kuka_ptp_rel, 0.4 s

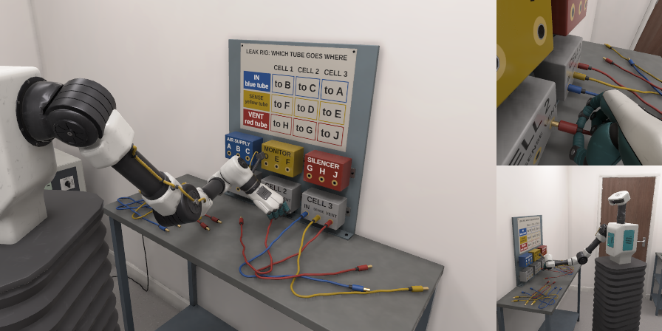R joints 26 21 56 -26 -82 133, 480 -565 42, 38 -29 -88, -63 -78 -1, 0, tips 17 35 106, 20 55 108, 6 45 63, -10 43 56, -22 42 51. Torso joints 442. Base. Camera -624 -532 636, 93 6 -36, 7 -100 1

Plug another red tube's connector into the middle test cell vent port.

SET_thumb({thumb_x 0.0, thumb_y 1.0, thumb_z 0.0})
SET_index({index_x 0.2, index_y -1.0, index_z -0.9})
